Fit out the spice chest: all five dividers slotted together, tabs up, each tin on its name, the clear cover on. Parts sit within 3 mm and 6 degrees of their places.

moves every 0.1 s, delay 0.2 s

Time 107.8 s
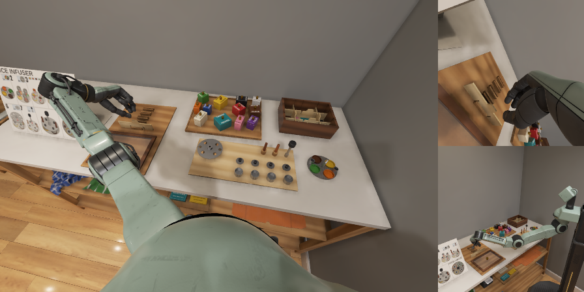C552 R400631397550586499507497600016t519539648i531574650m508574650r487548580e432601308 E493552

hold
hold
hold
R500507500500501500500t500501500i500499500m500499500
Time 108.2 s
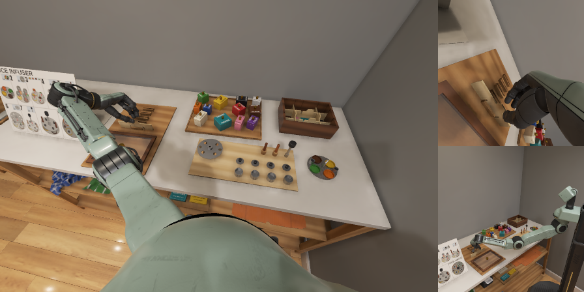C552 R400636397550586500507497600016t519539648i531574650m508574650r487548580e432603307 E493552

R499514500t500504500i500495500m500496500
R499515500t500504500m500496500
R500511500t500504500i500495500m500495500
Rt500504500i500495500m500495500
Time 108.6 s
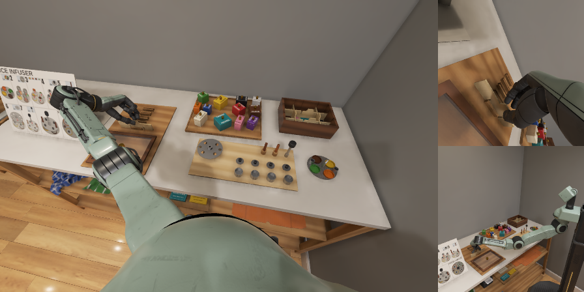C552 R399642397550586499508497600008t520542649i531569650m508570650r487548580e432603307 E493552

R500501500t500504500i500495500m500495500
Rt500504500i499495500m500495500
Rt500500499i499499500m500498500
Rt501510497i498495498m500497498r500500498
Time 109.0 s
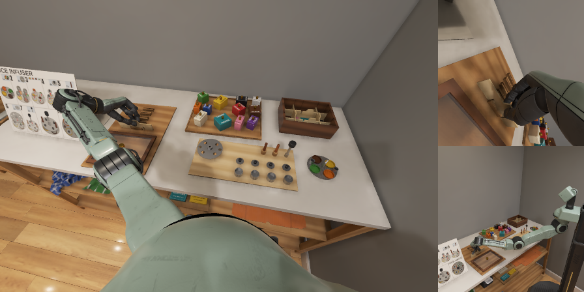C552 R399642397550586499508497600001t519545649i531565651m508565650r487548580e432603307 E493552

Rt502520492i498490495m499493495r500500496
Rt503528489i497486494m499489494
Rt503526489r500500496
Rr500500497
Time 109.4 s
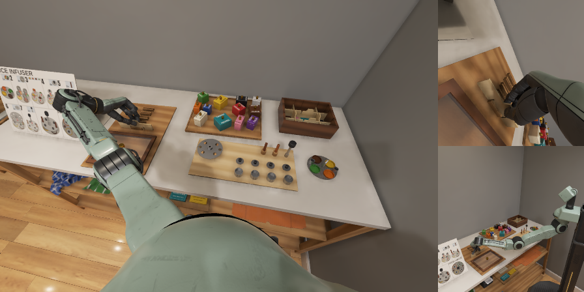C552 R399642397550586499508497600000t519547648i531565650m507564649r487548576e432604307 E493552

Rr500500497
Rr500497500
hold
hold
Rr500498502
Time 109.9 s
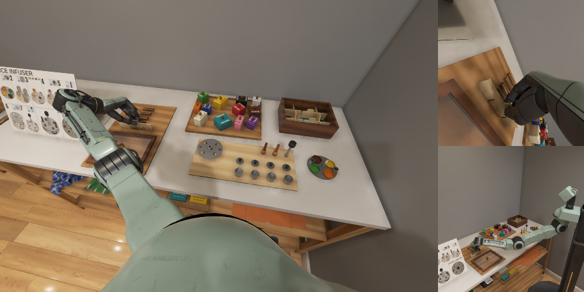C552 R399642397550586499508497600000t519547648i530565650m508564649r487544576e432604307 E493552

Rr500498502
Rr500498502
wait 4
R500486500
R500471500
R500456499
R501449500500499500500
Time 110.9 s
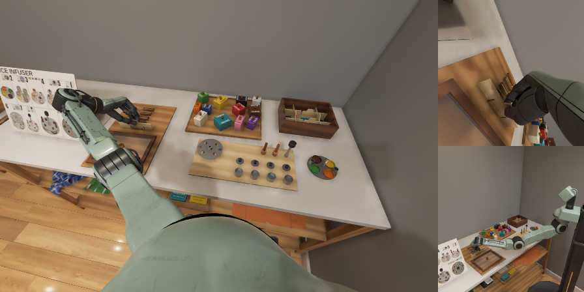C552 R399636397550586499508496600000t519547648i530565650m508564649r487543577e432602307 E493552

R504455504500491500500
R507465508500483500500
R510475511500479500500
R515486518500474500500
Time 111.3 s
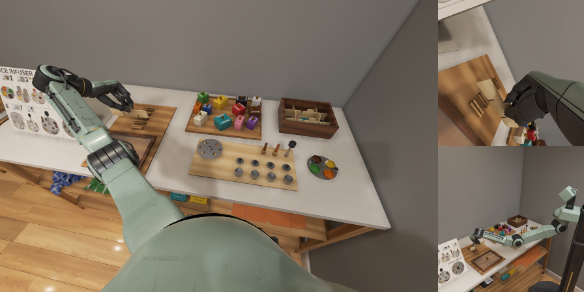C552 R401617399549587506494496600000t519547648i530565650m508564649r487543577e433601309 E493552

R518496522500470500500
R519500523500469500500
R519501522500469500500
R519501520500469500500
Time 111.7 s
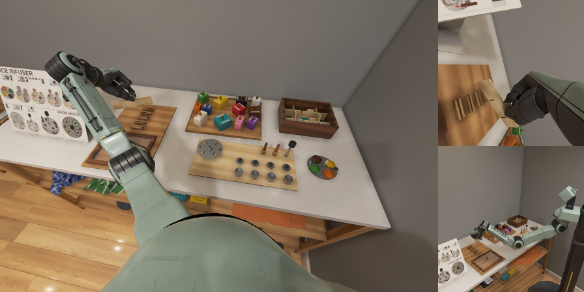C552 R406613407544587524458496591000t519547648i530565650m508564649r487543577e444611313 E493552

R520502519500469500500
R521502517499469501500
R523502515499469501500
R525501514499469501500
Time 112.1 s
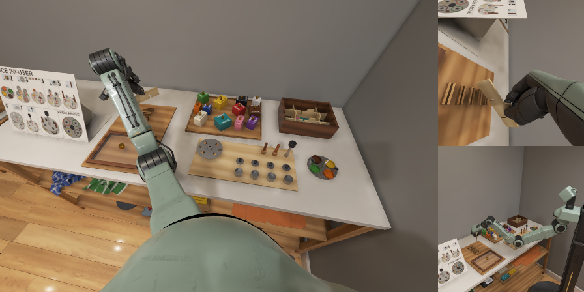C552 R415613417526586543417497556000t519547648i530565650m508564649r487543577e459615319 E493552

R527502512499469501500
R529502510499469501500
R530502508499469501500
R532501505499468500500
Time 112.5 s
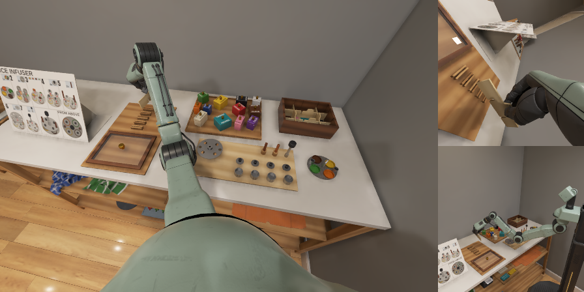C552 R424614422507586550402497518000t519547648i530565650m508564649r487543577e474612327 E493552

R534501503499470500500
R534501501499473501500
R533502500498475500500
R531501500499481500500
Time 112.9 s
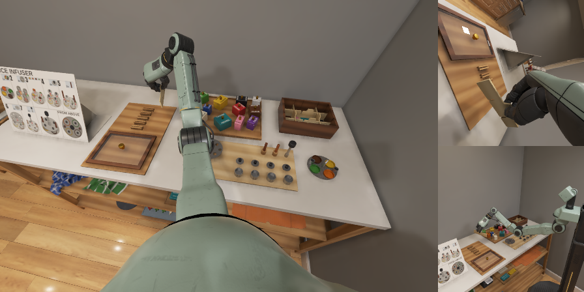C552 R437614424483586548404497472000t519547648i530565650m508564649r487543577e487601335 E493552

R529500500499487500500
R520501499499493500500
hold
hold
